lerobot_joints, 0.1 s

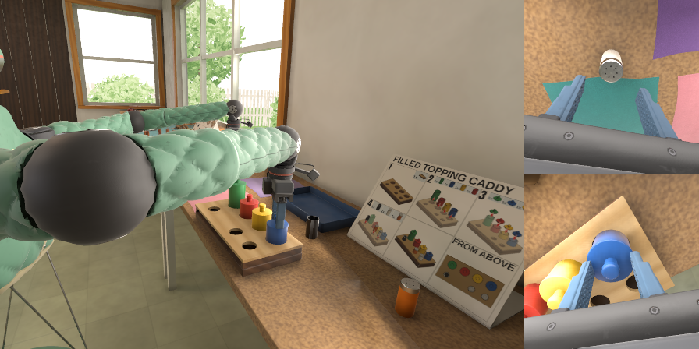R joints 106 30 -102 92 -77 86 -120, 830 -67 890, 0 0 -100, 0 -100 0, 46. L joints 99 75 -89 87 92 -100 11, 738 698 909, 0 0 -100, 0 -100 0, 65. Torso joints 456. Base. Camera 676 -787 1235, 14 95 -29, 99 -13 5
{"right_j1.pos": 106.0, "right_j2.pos": 30.3, "right_j3.pos": -101.9, "right_j4.pos": 92.2, "right_j5.pos": -76.7, "right_j6.pos": 85.7, "right_j7.pos": -120.1, "right_grip.pos": 42, "left_j1.pos": 99.4, "left_j2.pos": 75.4, "left_j3.pos": -88.7, "left_j4.pos": 86.7, "left_j5.pos": 91.6, "left_j6.pos": -100.1, "left_j7.pos": 11.4, "left_grip.pos": 59, "t1.pos": 455.6, "forward.pos": 0.0, "left.pos": 0.0, "turn_left.pos": 0.0}

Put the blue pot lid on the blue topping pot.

{"right_j1.pos": 106.5, "right_j2.pos": 30.2, "right_j3.pos": -101.5, "right_j4.pos": 92.0, "right_j5.pos": -76.3, "right_j6.pos": 86.4, "right_j7.pos": -120.1, "right_grip.pos": 42, "left_j1.pos": 99.4, "left_j2.pos": 75.4, "left_j3.pos": -88.7, "left_j4.pos": 86.8, "left_j5.pos": 91.6, "left_j6.pos": -100.1, "left_j7.pos": 11.4, "left_grip.pos": 59, "t1.pos": 455.5, "forward.pos": 0.0, "left.pos": 0.0, "turn_left.pos": 0.0}
